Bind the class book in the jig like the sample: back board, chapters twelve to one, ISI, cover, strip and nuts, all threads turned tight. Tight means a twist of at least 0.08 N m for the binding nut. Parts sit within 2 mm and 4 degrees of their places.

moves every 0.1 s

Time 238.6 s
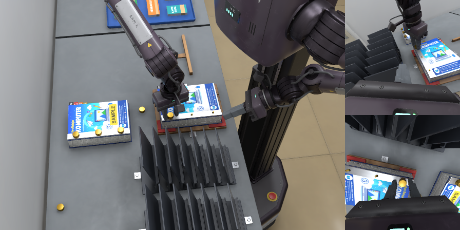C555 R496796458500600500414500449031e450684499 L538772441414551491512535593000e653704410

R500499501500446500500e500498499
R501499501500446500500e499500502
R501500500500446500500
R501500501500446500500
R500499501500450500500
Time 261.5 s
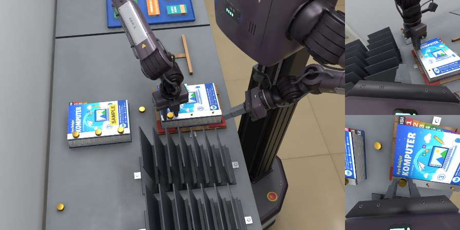C555 R496797458500600501594500535030e455702514 L538772441414551491512535593000e653704410

hold
hold
hold
hold
R501500500500512500500
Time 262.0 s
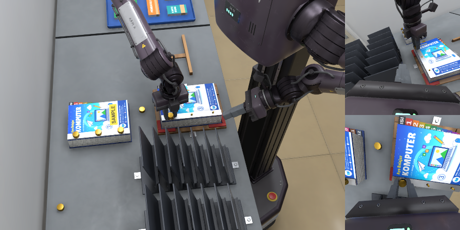C555 R496797458500600501594500533021e455702514 L538772441414551491512535593000e653704410

R501500500500534500500
R501500501499549500500
R501500501500553500500e504508507
R501500501500553500500
R501500500500554500500
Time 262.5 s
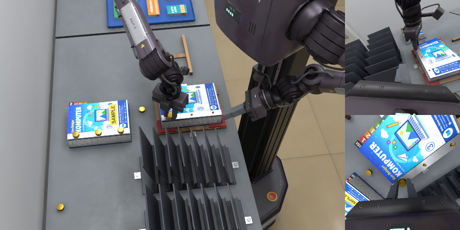C555 R496797458500600500584500445021e457706518 L538772441414551491512535593000e653704410

R501500501500542500500
R501500501500520500500
hold
R501499501500501500500
hold
hold
